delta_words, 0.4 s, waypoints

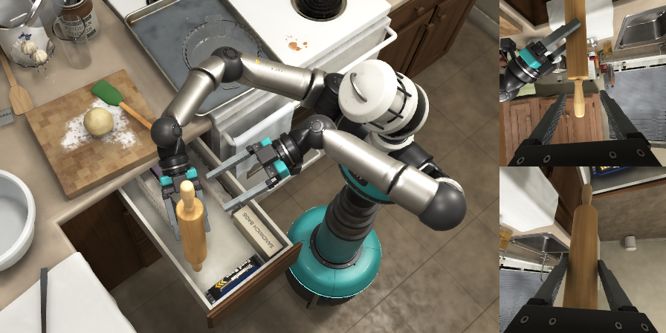R -84 1163 452, 25 58 -78, 95 0 31, 57. L -20 996 474, -85 32 -43, 45 -1 -89, 66. Camera 1585, 3 88 47, 100 -4 0

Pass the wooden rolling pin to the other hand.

R left 15 away 29 tipaway 4 ccw 7 tipleft 8 close 9 L right 87 down 8 near 36 tipright 1 open 14
